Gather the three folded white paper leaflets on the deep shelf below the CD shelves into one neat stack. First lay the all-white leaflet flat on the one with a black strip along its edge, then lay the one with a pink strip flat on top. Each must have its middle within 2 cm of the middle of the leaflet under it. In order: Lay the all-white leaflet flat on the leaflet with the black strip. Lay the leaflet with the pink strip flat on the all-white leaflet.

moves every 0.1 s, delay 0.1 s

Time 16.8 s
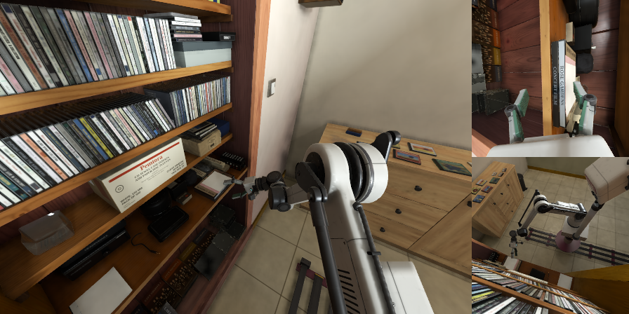C535 R489662406411542520459409509090e547551309

R485503508
hold
R498500501
hold
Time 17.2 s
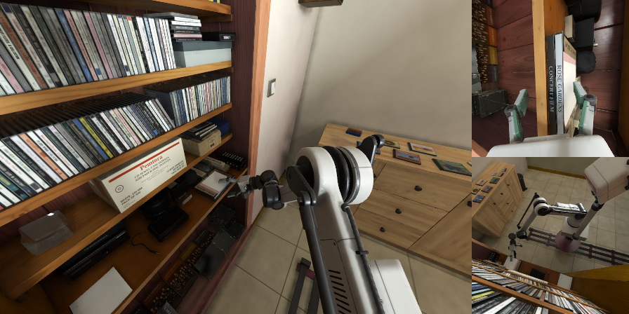C535 R484663409412542520459409509090e543553310

hold
R500501500
R500503500
R499506500
R499507500
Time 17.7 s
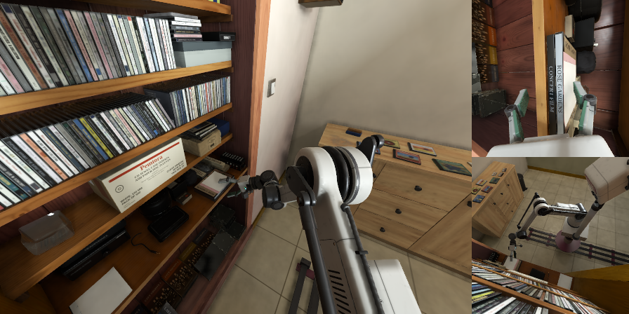C535 R483663409412542520459409509090e543554310

R500507500
R500507500
R501507500
R500499500
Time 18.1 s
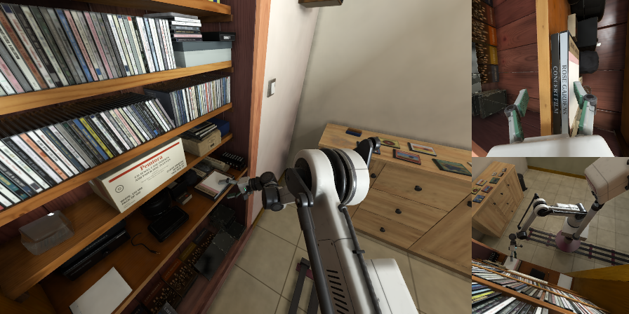C535 R483665409412542520459409509092e543555311

hold
hold
hold
hold
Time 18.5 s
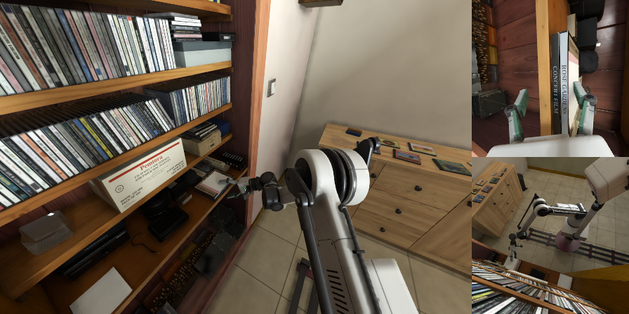C535 R483665409412542520459409509090e543555311

hold
R508501495
R516501490
R522501487
R522500487
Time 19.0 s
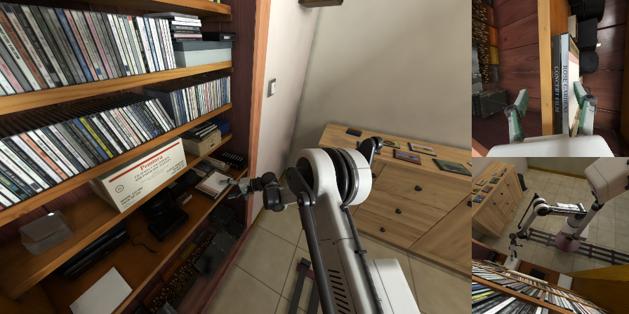C535 R485665408412542520459409509091e544554311

R516493491
R508487495
R502487498
R500493500
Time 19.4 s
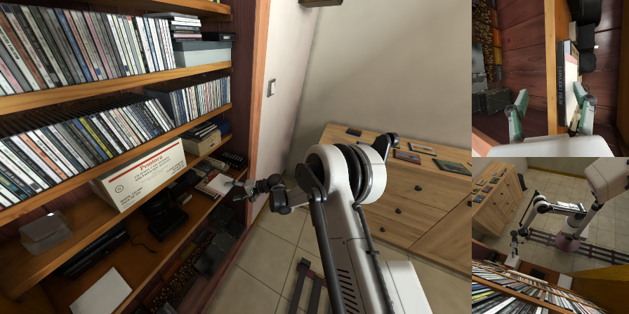C535 R491663404412542521459409509090e548551309

hold
hold
hold
R499485498500501500464
R498472495500501500460
